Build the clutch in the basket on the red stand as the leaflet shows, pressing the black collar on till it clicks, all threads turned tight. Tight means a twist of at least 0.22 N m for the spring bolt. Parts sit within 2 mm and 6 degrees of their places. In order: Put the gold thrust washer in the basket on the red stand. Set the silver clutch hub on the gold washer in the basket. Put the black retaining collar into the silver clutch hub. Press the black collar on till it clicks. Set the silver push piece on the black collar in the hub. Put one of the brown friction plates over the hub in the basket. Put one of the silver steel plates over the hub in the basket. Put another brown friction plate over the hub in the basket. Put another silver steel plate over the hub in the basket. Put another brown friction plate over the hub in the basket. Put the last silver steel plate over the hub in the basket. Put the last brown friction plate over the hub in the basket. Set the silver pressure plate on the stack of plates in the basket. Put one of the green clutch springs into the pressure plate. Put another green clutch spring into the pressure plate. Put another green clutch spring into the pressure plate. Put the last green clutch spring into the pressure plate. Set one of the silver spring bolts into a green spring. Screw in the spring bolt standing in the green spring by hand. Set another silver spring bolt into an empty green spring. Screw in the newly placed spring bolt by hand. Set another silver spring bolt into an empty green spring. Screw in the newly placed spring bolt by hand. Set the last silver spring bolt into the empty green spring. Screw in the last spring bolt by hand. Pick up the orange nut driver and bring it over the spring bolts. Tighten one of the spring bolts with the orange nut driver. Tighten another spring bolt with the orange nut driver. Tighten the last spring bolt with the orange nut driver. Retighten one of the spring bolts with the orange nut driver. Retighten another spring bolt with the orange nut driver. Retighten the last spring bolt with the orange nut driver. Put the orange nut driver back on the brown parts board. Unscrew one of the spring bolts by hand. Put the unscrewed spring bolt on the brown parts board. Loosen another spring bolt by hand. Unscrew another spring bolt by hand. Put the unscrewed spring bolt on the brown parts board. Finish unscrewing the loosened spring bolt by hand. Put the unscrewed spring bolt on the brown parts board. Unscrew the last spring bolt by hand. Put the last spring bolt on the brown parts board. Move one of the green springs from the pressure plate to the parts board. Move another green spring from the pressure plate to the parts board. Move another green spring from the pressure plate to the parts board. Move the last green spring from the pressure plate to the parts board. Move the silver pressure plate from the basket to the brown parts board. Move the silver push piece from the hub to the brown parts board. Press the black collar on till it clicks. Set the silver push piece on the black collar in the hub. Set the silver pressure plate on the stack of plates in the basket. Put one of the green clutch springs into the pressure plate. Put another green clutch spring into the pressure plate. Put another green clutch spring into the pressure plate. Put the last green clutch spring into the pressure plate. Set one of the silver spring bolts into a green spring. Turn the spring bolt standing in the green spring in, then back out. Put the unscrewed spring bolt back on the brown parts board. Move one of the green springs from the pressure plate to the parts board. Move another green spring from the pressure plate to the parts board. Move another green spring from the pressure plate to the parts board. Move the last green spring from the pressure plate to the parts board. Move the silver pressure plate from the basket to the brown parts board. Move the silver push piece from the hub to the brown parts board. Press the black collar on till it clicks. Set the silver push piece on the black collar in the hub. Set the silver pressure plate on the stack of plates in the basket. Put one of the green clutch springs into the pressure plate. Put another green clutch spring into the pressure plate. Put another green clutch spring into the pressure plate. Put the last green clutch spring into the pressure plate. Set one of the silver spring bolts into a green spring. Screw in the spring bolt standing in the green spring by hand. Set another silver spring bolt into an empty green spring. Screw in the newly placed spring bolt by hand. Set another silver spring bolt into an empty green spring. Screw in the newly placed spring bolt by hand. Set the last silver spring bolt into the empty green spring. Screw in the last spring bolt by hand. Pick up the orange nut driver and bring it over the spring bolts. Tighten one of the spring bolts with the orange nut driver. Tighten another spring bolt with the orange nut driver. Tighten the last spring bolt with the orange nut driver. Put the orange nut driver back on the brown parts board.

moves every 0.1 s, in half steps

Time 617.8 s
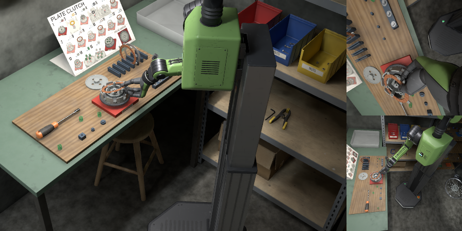C543 R462833654406528519530595506003t517533625i523557625m505546619r490543555e569786649

Rm500512505
Ri500502501m499514506
Ri500502501m499515507
R504504504i500502501m499517507
R534502498498498498500i500502500m499518507
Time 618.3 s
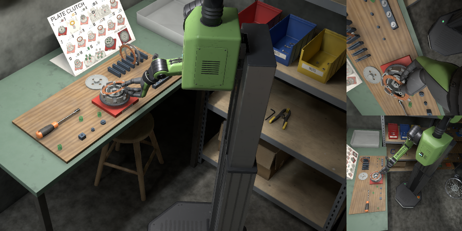C543 R463833653406528519530595506006t516533625i523559626m505550622r490543555e570785649

R564500492496496496500i500501500m499518506
R558488493i500499500m500509503r500500501
R532478494498500498500i500499500m501496499r500498504
R510482497t499501500m502493498r500497506
Rr500498507
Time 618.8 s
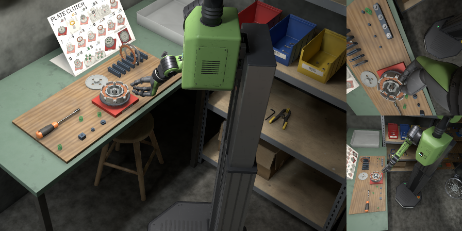C543 R473830652407531517532595504010t515534625i523559626m506559625r490540560e578778654

Rr500499506
Rr500500504
hold
Rr500500501
hold
